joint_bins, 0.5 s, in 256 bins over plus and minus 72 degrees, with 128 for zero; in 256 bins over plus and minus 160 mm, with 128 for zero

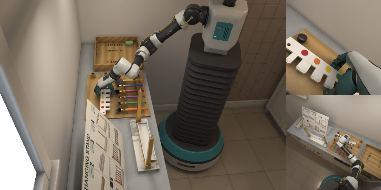R joints 9 45 89 10 -82 70, 427 -585 33, 0 0 -100, 35 -94 0, 52, tips 15 11 124, 23 78 125, 6 77 125, -10 40 62, -21 40 56. Torso joints 345. Base. Camera 1408 -177 1016, -72 -14 -68, -24 97 6

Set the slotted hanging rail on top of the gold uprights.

141 130 139 131 107 121 98 128 128 128 128 129 128 128 128 128 128 129 125 127 129 126 128 128 128 128
